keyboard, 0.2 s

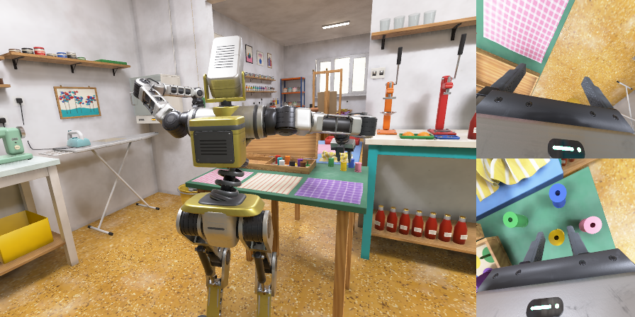R 555 339 1270, 26 91 33, 79 0 -62, 44. L -222 156 1369, 0 100 0, -97 0 25, 110. Base. Camera 399, -1 23 97, 100 5 0

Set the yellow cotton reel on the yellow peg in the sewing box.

R> f12
